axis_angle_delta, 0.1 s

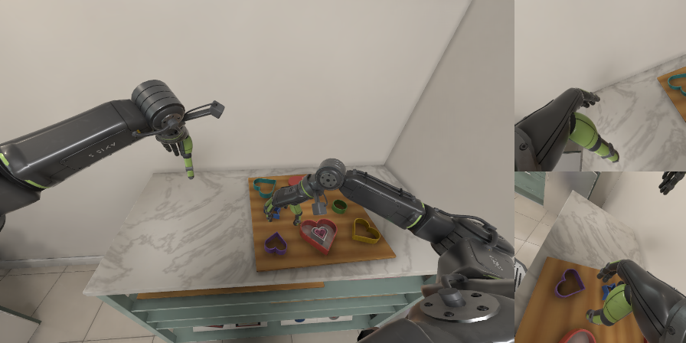R 414 -246 87, -4 0 -100, 62 78 -3, 65, tips 15 7 124, 24 86 126, 6 87 126, -10 41 65, -22 39 59. L 569 -10 272, 0 0 -100, -100 0 0, 96, tips 15 12 123, 21 -106 124, 4 -106 125, -13 -107 122, -28 -104 102. Base. Camera 103 -34 583, 72 -29 -63, -37 -93 0

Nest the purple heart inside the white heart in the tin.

right position: 0.9 1.2 0.0; rotation: -0.01 -0.02 -1.00 17.0; gripper: 6.5; thumb: 0.0 0.0 0.0; index: 0.0 0.0 0.0; middle: 0.0 0.0 0.0; ring: 0.0 0.0 -0.1; little: 0.0 0.0 -0.1
left position: 0.0 0.0 0.0
base: 0.0 0.0 0.0
